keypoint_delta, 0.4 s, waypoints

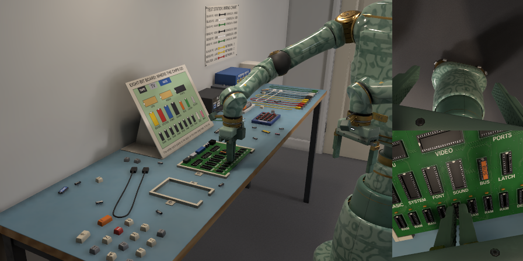R 123 549 1235, 0 100 0, 48 0 88, 6. L 468 479 1049, -1 100 0, -50 0 87, 110. Base. Camera 574, 0 34 94, 100 0 0

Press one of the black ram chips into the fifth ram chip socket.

R501501500492500488506500514 L498500499500501501500501501 B500500500
